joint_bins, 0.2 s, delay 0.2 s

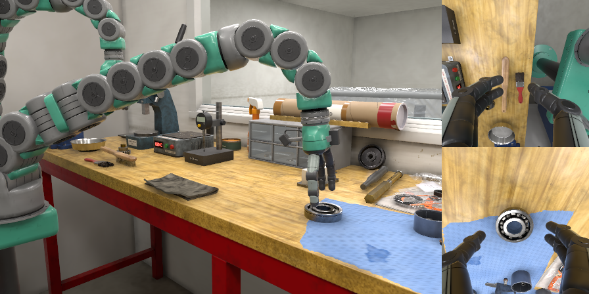R joints 50 22 1 2 -2 33 -74, 536 -835 956, 5 -11 -99, 93 37 0, 100, tips 0 -59 145, 12 58 146, -12 58 147. L joints -36 4 -5 19 10 30 40, 407 -120 1115, 0 0 -100, -100 -2 0, 40, tips 0 29 146, 12 -28 147, -12 -28 147. Camera -130 -1280 1198, 64 75 -18, 76 -65 -1

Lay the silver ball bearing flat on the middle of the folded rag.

128 129 128 127 128 129 129 202 128 128 128 128 128 128 128 128 128 128 128 128 128 128 128 128 81 128 128 128 128 128 128 128 128 128
